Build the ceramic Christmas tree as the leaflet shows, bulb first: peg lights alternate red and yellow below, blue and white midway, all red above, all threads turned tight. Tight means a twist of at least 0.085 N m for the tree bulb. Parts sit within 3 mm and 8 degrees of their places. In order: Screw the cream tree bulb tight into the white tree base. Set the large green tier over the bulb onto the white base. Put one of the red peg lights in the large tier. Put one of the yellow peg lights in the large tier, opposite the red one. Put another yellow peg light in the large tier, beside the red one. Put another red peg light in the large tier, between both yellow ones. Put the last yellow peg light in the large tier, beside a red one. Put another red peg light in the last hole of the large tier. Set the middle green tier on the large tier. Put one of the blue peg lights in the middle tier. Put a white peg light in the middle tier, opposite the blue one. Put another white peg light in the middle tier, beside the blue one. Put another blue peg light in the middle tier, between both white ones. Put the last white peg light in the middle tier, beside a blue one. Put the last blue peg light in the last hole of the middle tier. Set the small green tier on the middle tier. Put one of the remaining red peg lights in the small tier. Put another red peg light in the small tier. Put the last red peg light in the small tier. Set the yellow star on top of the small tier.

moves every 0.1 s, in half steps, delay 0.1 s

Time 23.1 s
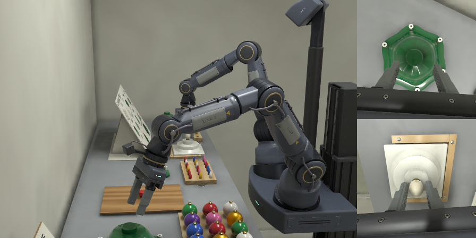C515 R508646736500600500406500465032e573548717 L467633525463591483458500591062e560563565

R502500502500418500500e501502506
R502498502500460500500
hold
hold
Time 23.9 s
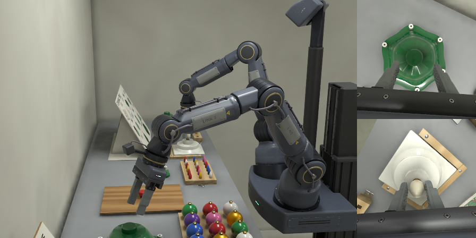C515 R508647736500600500433500426024e573548718 L467633525463591483458500591062e560563565

hold
hold
R502498500500500500497
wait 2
R502498500500544500500
R502500500500590500500
R502500500500606500500
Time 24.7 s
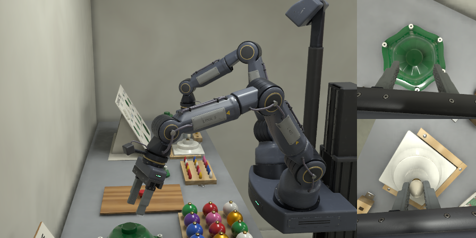C515 R508647736500600500418500443024e573548716 L467633525463591483458500591062e560563565

R502500500500608500500e490498475
R502500500500606500500
R502500500500606500500
R500500500500606500500e482498465
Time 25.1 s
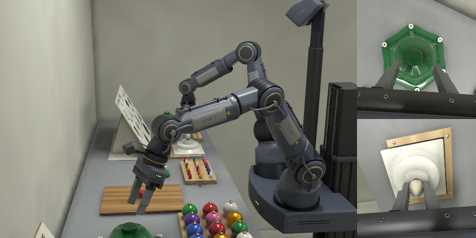C515 R508647736500600500402500521024e571547712 L467633525463591483458500591062e560563565

R500500500500608500500
R500500500502608500500
R500500500500608500500e478506453
R500500500500606500500
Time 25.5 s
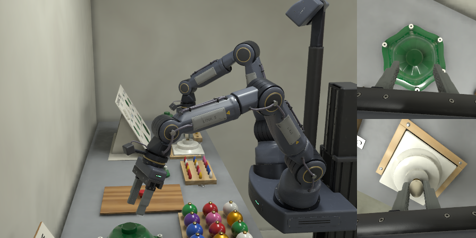C515 R508647736500600500457500590024e567548703 L467633525463591483458500591062e560563565

R500500500500608500500
R500500502500608500500e468514444
R500500502500606500500
R500500502502606500500
